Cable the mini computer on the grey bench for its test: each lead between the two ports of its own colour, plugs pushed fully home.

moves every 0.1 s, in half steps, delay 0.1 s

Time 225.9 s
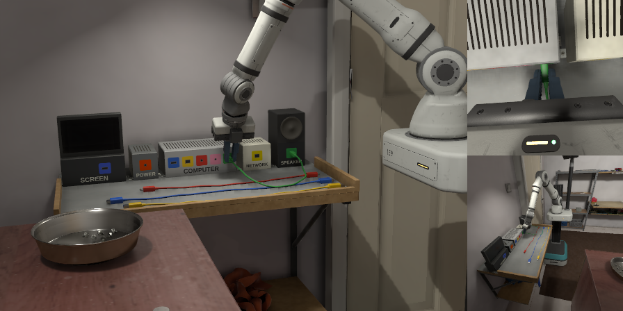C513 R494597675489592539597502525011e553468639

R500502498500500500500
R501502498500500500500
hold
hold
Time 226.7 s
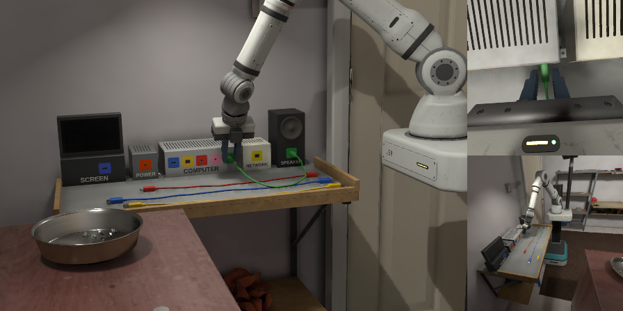C513 R494597675489592538597502525026e553468638

R501500498
R501494496
R502486491
R507470486500502500500
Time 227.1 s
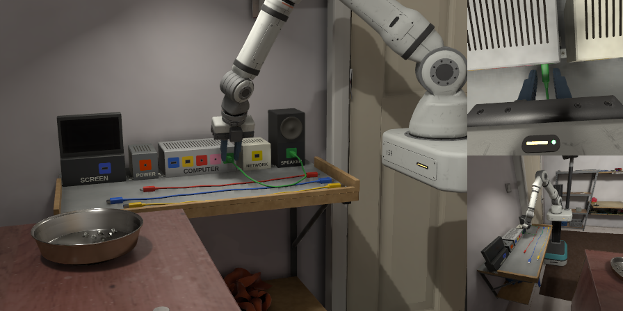C513 R494596674489592539597502525026e554466638

R510458483500504500500
R518462483500512500500
R531478484500522500500
R550494485500538498500
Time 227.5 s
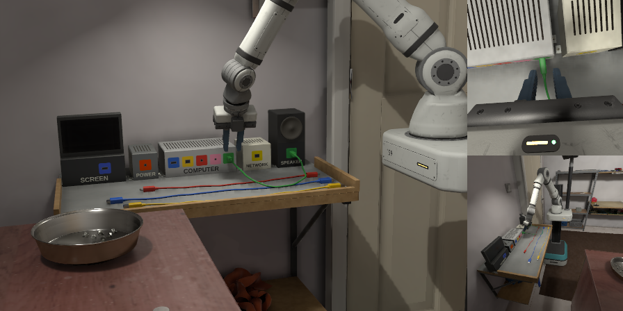C513 R498589671492592539599502516026e559461635

R564500484498550499500
R574504481498560499500
R578504482498564499500
R582504481496566499500
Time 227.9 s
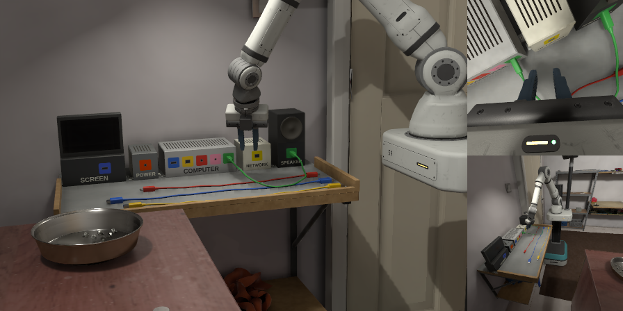C513 R512589668508592537597501476026e561459634

R582502481496566501500
R582504481498566500500
R580504482498566500500
R580504482496566501500
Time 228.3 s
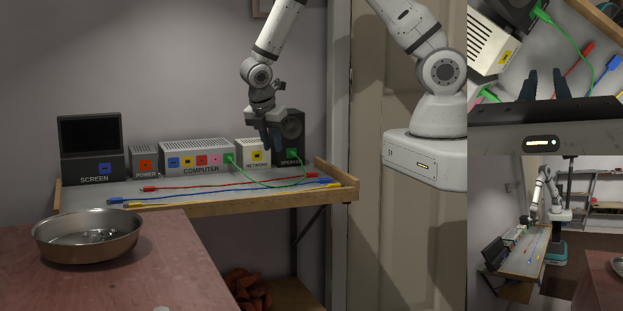C513 R529589665523593527575501434026e565456636

R580504482496564501500
R576504481499562502500
R568504483499556502500
R554510486499544502500
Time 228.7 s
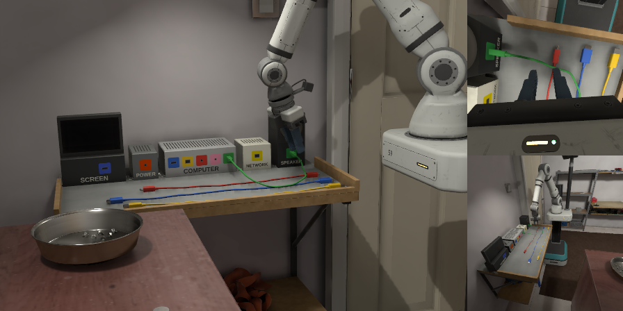C513 R544590661530594513539501408026e570453639

R539520490498532500500
R521538493500518500500
R509550496
R503542497
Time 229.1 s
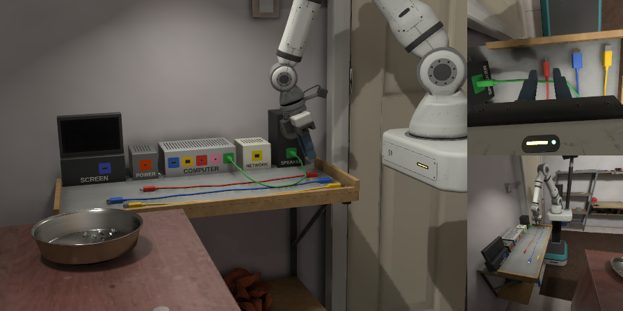C513 R550596660531595508524500403026e567456642

R501528498500500500500
hold
hold
R500502498
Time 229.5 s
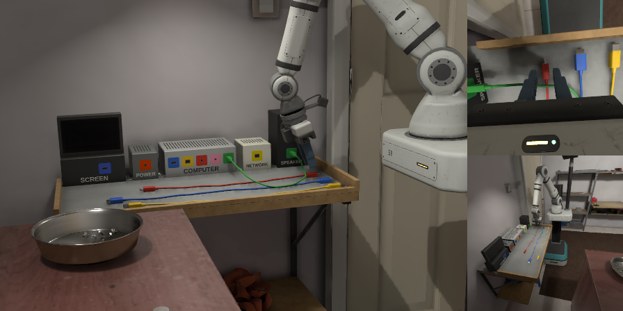C513 R550600660531595508524500403026e565458642

hold
R501504498
R501512496
R501524496500502500500
R499532496
R500534498
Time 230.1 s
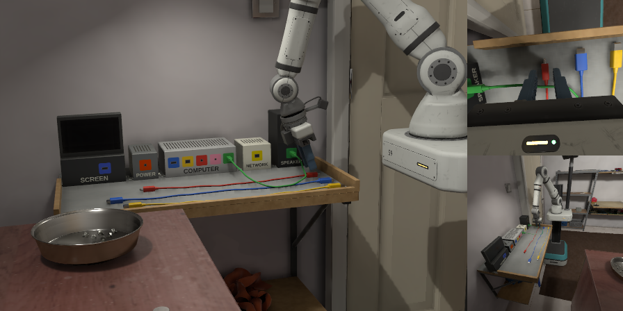C513 R550603660531595508524500403026e561461643

R500526498
R501518498
hold
hold
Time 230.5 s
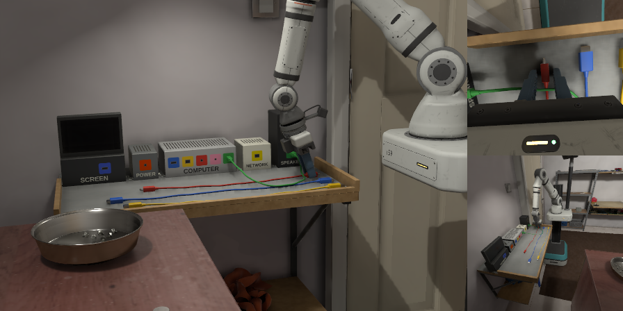C513 R549607660531595508523500403026e559463644

R501504498500500498474
hold
hold
hold
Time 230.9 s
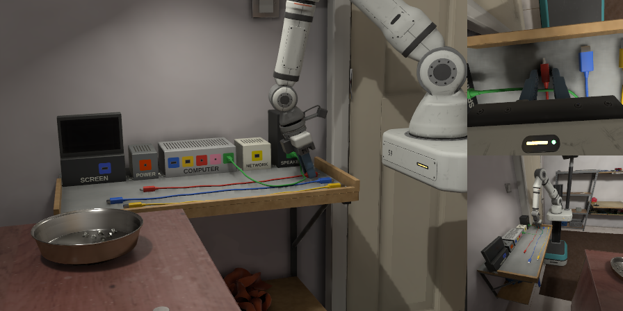C513 R549607660532594508523500403013e559463644

R501504496500500500500
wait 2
R501502498
R501496496
R500482492500498500500
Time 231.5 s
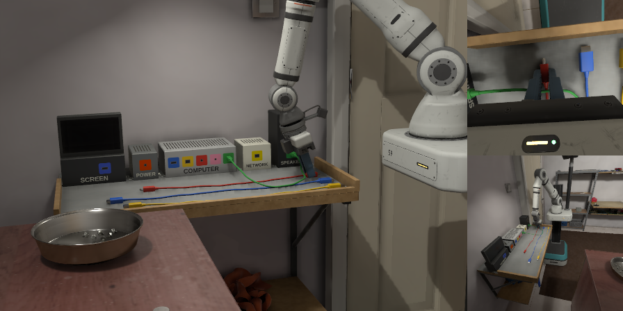C513 R550607660532594508523500403012e559463644

R497466486500494500500
R492452467500484500500
R486442446500472500500
R476442422500460500500
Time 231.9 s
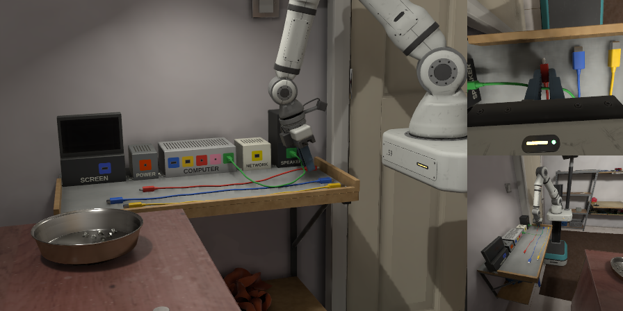C513 R548599656531595510531500405012e565456637

R468448409500450500500
R458464408500444500500
R448478418500442500500
R437492438500442498500
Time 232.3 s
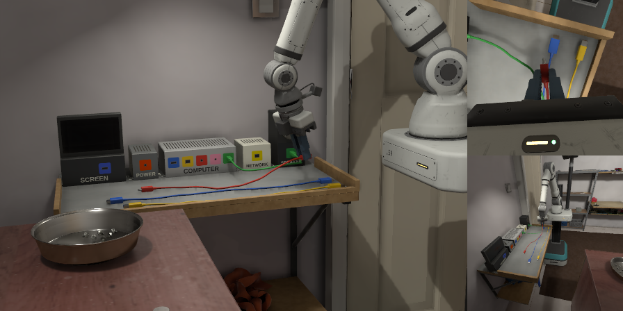C513 R541589638525594521563501423012e570452621

R426498459500440498500
R414502485500440500500
R401502507499442502500
R389500533499442502500
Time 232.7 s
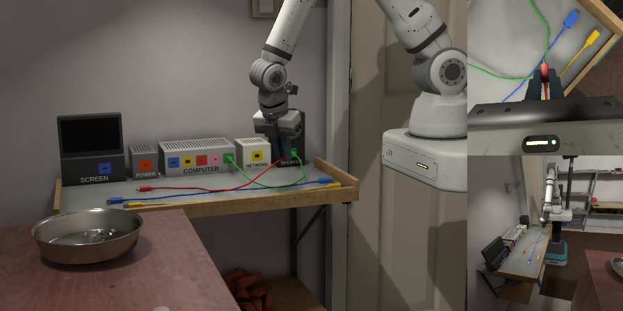C513 R524588631515594530590500456012e565455617

R377500552500440500500
R367502571500440500500
R365504584500442502500
R376512587500450502500
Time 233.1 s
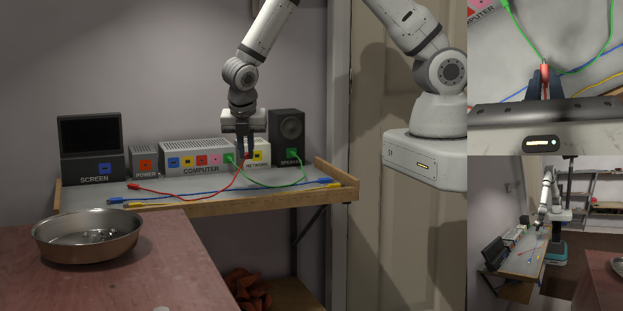C513 R498587643502594533600499497012e557463623

R395522581500458502500
R427540562500472502500
R458550544500484502500
R481544523
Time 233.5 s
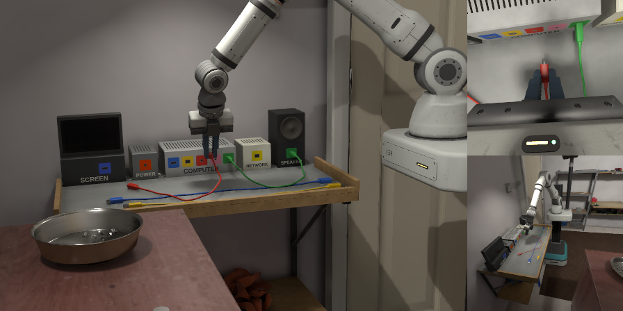C513 R479593658493594532597499524012e548473631

R494528510500498502500
hold
R503506497
R501502498
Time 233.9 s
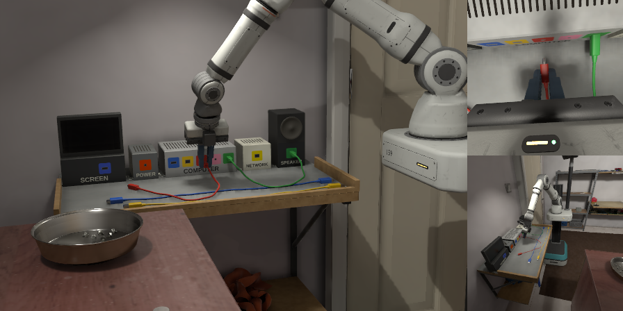C513 R477598661491594532597500525012e546475632

hold
hold
R500502508
R497502519
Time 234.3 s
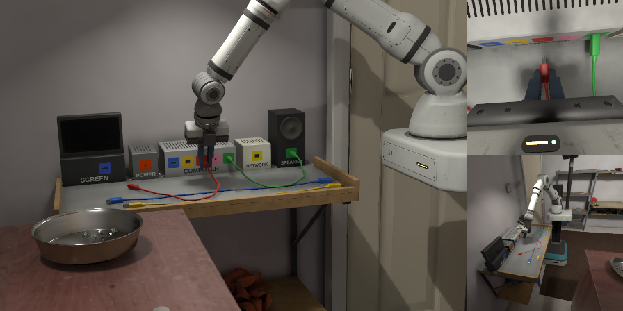C513 R477598662491594532597500525012e546475632

R496502526500502500500
R496502524
R496502517
R497502513
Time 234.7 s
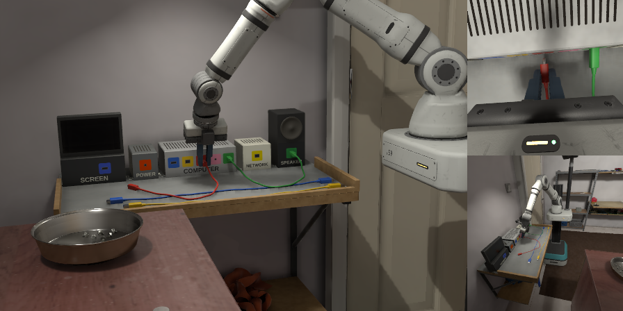C513 R476598667492594532597500524012e546476635

R496502517
R495502522502500501500
R493502529504500501500
R492504533506500500500
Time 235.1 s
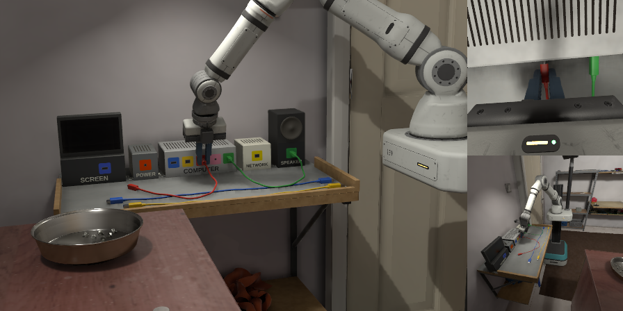C513 R475598669492594532597500524012e545477637

hold
R495504522505500503500
R497504511503500503500
R500504500500500502500
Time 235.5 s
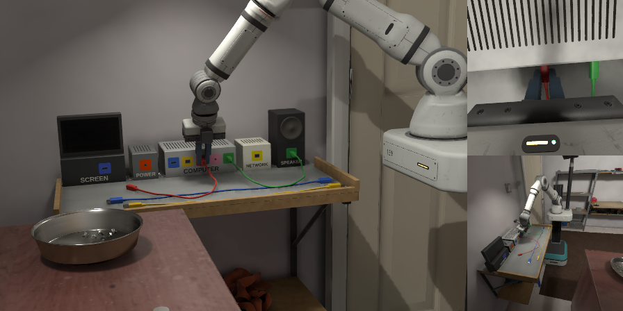C513 R475598670492594532597500525012e545477637

R500504498
hold
hold
R501504498500500500514
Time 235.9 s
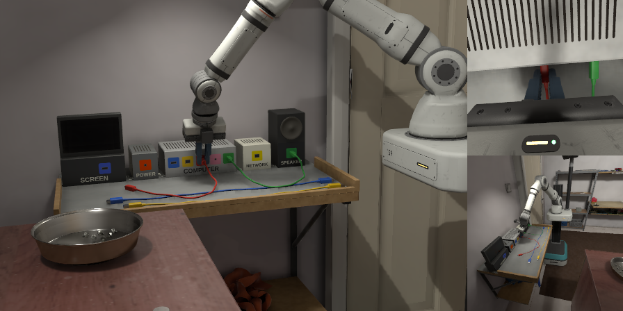C513 R475598670491594532597500525012e545477637

hold
hold
R501502498
R501496496
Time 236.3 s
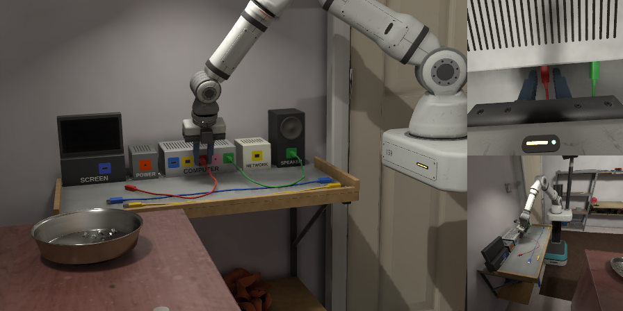C513 R475598670491594532597500525026e545477637

R501490496
R501476489
R502460483
R491456473502496500500
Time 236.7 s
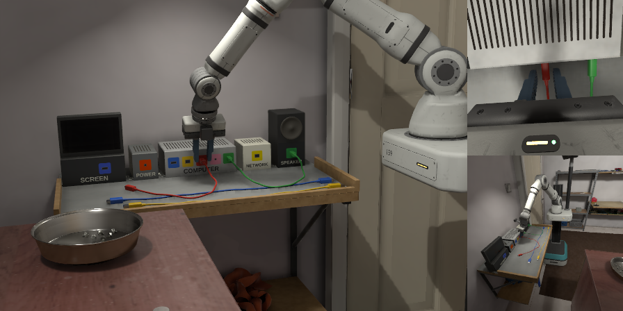C513 R475593668491594532597500525026e548474636

R473470466502488501500
R443486455502476501500
R417498441504466501500
R398504431504460501500
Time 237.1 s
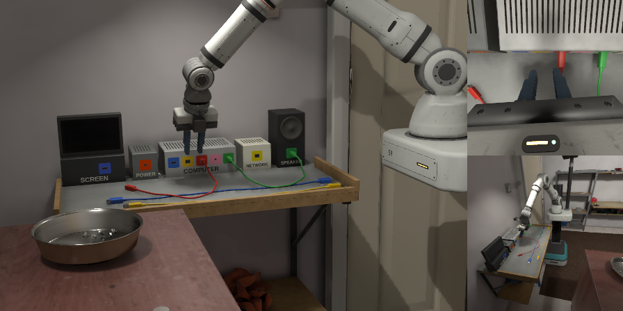C513 R464588660486593533592500540026e546476631

R388508423505456503500
R386506424503456503500
R390506425503456505500
R405508435503462505500
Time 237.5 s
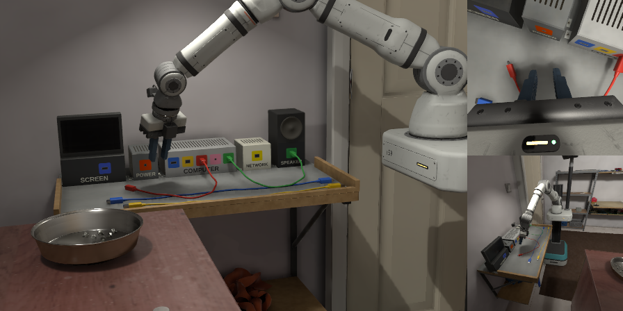C513 R441589644475592529575500566026e537489624

R427516450503472503500
R455528468500482502500
R479546483500490502500
R494546493
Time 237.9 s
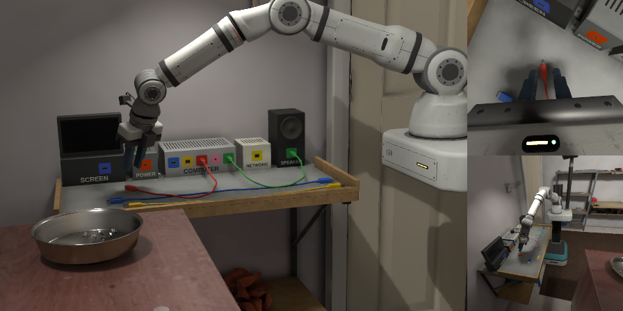C513 R430594637469592526565500576026e532501621

R501536498
R500520500
R502510500
hold
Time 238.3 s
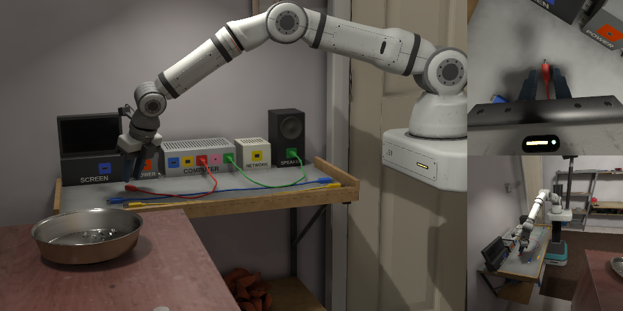C513 R429600637469591526564500576026e531504621

hold
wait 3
R504500499
hold
hold
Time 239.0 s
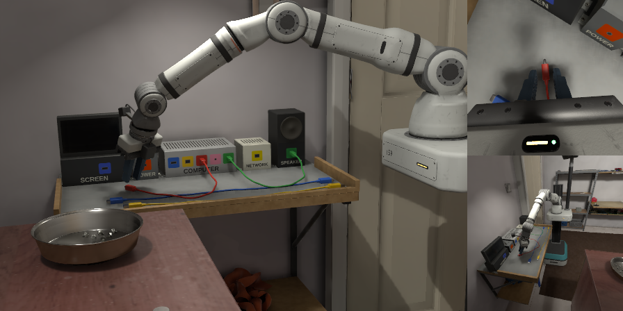C513 R430599637469591526564500576026e531503621

hold
R501512498
R501524498
R500532500
R500530500
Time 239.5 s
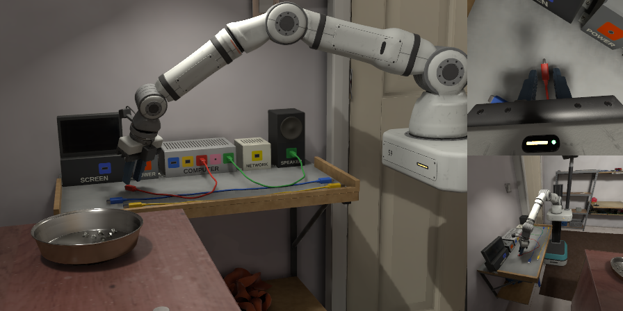C513 R430602637469591526565500576026e530506621

R502524500
R501514498
R501508498
hold
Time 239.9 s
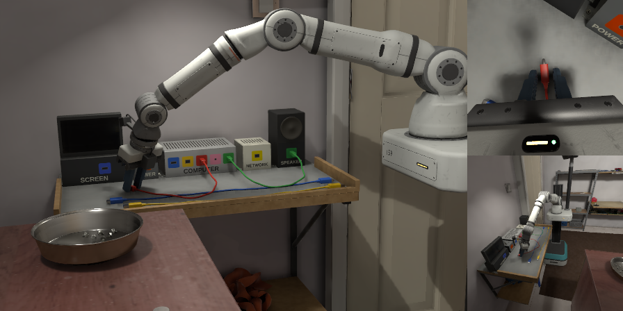C513 R429606637469591526564500576026e530508621

hold
R503504497500500500475
hold
hold
R501504498
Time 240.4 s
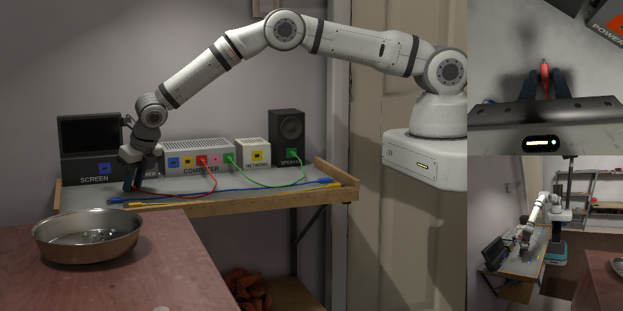C513 R430606637469591526564500577020e530508621

hold
hold
R501500498
R501494498
R502478500
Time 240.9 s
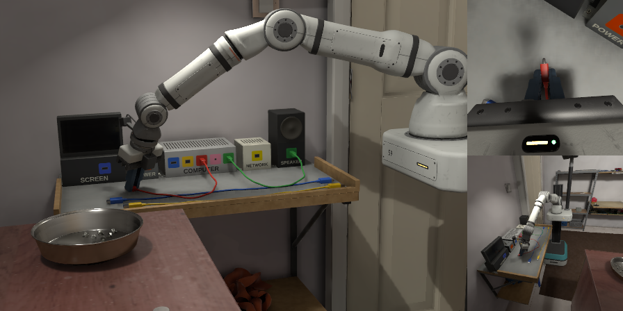C513 R430606637469591526564500576012e530507621

R504458501500504500500
R510446506500514500500
R518450512500526500500
R526464520500540498500
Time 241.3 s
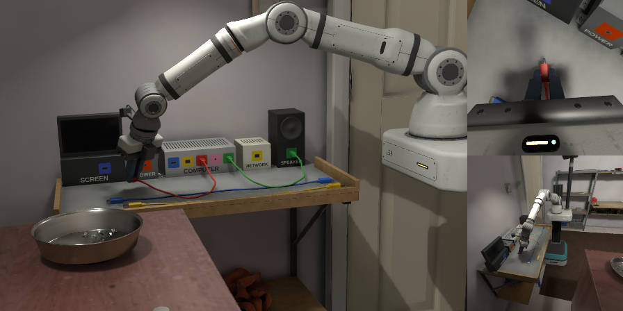C513 R431597638470591528569500572012e532501621

R532482529500554498500
R533494533500558500500
R533500531502554500500
R524506529500542500500
